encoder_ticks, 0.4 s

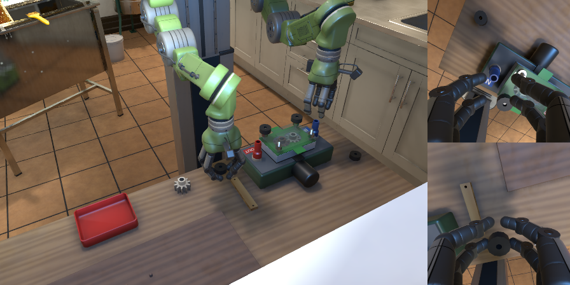R joints 4 -12 74 38 136 126 -126, 519 -228 952, 0 0 -100, -22 -98 0, 7, tips 18 -13 143, 18 10 142, -18 21 146, -18 -22 146. L joints -14 -10 69 60 75 -165 -151, 492 98 1034, 1 0 -100, 50 -87 0, 34, tips 18 24 146, 18 -25 147, -18 -25 147, -18 25 147. Torso joints 805. Base. Camera 1087 -517 1548, -71 34 -61, 45 89 -3
2093,1914,2896,2483,3591,3481,616,7,18,-13,143,18,10,142,-18,21,146,-18,-22,146,1891,1938,2831,2728,2899,174,327,34,18,24,146,18,-25,147,-18,-25,147,-18,25,147,805,0,0,2048

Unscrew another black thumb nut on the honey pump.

2145,1946,2768,2503,3654,3360,742,7,18,-13,143,18,10,142,-18,9,142,-18,-9,142,1819,1844,2905,2746,2903,170,318,34,18,25,146,18,-25,147,-18,-25,147,-18,25,147,805,0,0,2048
